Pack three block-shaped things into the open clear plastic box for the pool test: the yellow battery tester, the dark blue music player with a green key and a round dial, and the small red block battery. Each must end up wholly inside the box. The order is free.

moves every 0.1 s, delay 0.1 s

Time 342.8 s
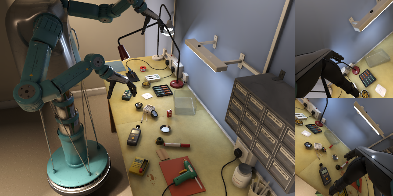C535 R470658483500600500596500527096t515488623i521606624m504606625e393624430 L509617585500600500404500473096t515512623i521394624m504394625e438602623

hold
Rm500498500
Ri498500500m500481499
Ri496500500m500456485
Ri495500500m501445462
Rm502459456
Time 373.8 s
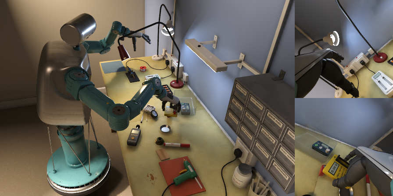C535 R538705520502599517599500484045t515506625i515587625m506545563e475666456 L493664648537592510411539476096t515512623i521394624m504394625e418679678

R526498549501497500500
R526498549501497500500e524499547
R527498548500496499500e521496549
R526499548500496499500e517496550
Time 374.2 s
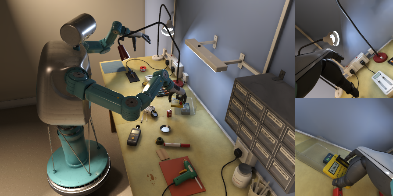C535 R549705541501598518599501489045t516506625i514588625m506545563e486666476 L493664648537592510411539476096t515512623i521394624m504394625e418679678

R524499544500497499500
R521499539500498499500
R517499530500498499500
R513499523
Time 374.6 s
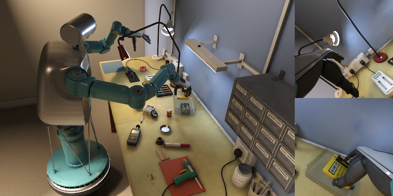C535 R559704560500599517600501494045t516506625i514588625m506545563e490664495 L493664648537592510411539476096t515512623i521394624m504394625e418679678

R509499514501499499500
R506499509
R503500504t499514499
R501500502
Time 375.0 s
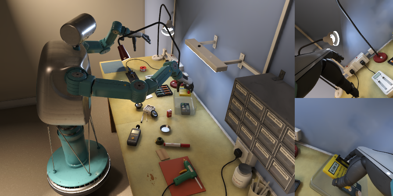C535 R562704564501598518600500495045t516506625i514588625m506545563e490664501 L493664648537592510411539476096t515512623i521394624m504394625e418679678

hold
hold
hold
R500514500500499500500
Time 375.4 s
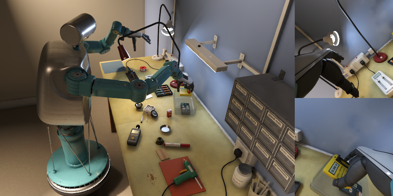C535 R562705565501598518600500495045t515506624i514588625m506545563e490664501 L493664648537592510411539476096t515512623i521394624m504394625e418679678

R500527501
R500532503
R500527505
R500524504
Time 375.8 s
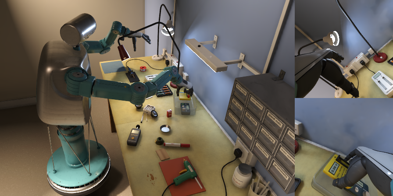C535 R562716566501598518600500496045t515506624i514588625m506545563e489669502 L493664648537592510411539476096t515512623i521394624m504394625e418679678

R500521502
R500516500
R500511500
R500506500
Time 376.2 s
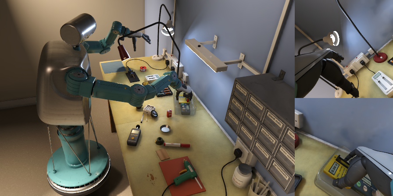C535 R562723566501598518600500496045t515506624i514588625m506545563e488673504 L493664648537592510411539476096t515512623i521394624m504394625e418679678

hold
R500500499
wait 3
Rt501507500i501493500
Rt500499500i500499500
Ri500501500
Rt500499500i500501500
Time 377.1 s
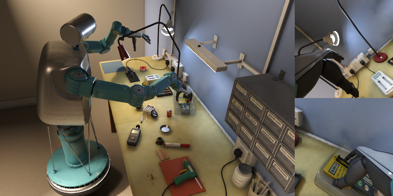C535 R562723566501598518600500496050t515503624i515591625m506545563e488673504 L493664648537592510411539476096t515512623i521394624m504394625e418679678

Rt500498500i500502500
Rt500497500i500503500
Rt500496500i500504500
Ri500502500m500499504
Ri500501500m500499507
Rm500499507
R500490500m500500506e503492499
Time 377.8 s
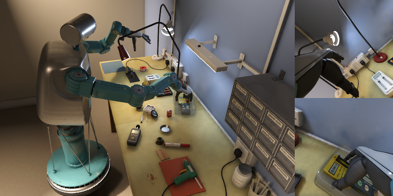C535 R562723566501598518600500496053t515500624i515593625m506543569e488673504 L493664648537592510411539476096t515512623i521394624m504394625e418679678

R500472500m500500504e505483497
R500457499500498500500t500506500i500495500m500500503
R498452499500496500500t500511500i500489500m500500502
R495462495499492499500t500512500i500489500
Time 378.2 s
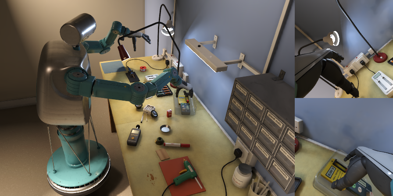C535 R562709566501598518600500498046t515505624i515588625m506543574e490666501 L493664648537592510411539476096t515512623i521394624m504394625e417678678

R492480490498486498500t500511500i500489500
R490495487498482498500t500511500i500488500
R490500487498480498500t500510500i500493500
R489501487498480498500i500494500
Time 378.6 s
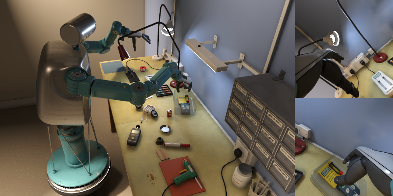C535 R558704562500599515598497517027t515517624i515575626m506543574e489665491 L493664648537592510411539476096t515512623i521394624m504394625e417679678

R489501487499480498500t500500499i501495500
R489501486499480498500t501504499i502490498m500500498
R490501486498480498500t500499500i500499500m500501500
R490501487498480498500t500505500i500496499m500500499e495498480
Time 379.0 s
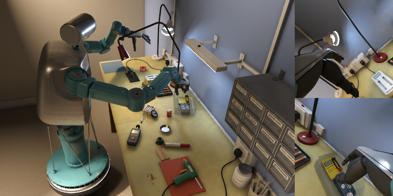C535 R554704556500599513589495545018t515522624i516567625m506543573e487666481 L493664648537592510411539476096t515512623i521394624m504394625e417679678

R489501487498480498500t500500501i499504501m500500501
R489500486498480498500
R489501486499481498500
R489501487499480497500
